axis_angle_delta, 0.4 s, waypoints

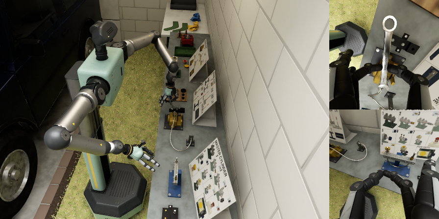R 397 -299 242, 72 37 -58, 46 -89 0, 0, tips 0 -10 144, 23 93 137, 0 4 146, -23 91 138. L 418 339 132, 0 -1 -100, 92 40 0, 8, tips 0 15 129, 23 -77 145, 0 -11 131, -23 -77 145. Base. Camera 584 -1209 1398, -10 75 -65, 99 16 3

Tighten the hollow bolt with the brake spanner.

right position: 0.0 0.1 0.0; rotation: 0.99 -0.09 0.09 0.1; thumb: 0.0 0.1 -0.1; index: 0.0 0.3 -0.3; middle: 0.0 -0.3 -0.2; ring: 0.0 0.0 0.1
left position: -0.6 0.6 -2.0; rotation: 0.04 -0.63 0.78 0.7; gripper: 0.0; thumb: 0.0 -0.7 -0.4; index: 0.0 0.0 0.0; middle: 0.0 1.1 -0.6; ring: 0.0 -0.1 0.0
base: 0.0 0.0 0.0
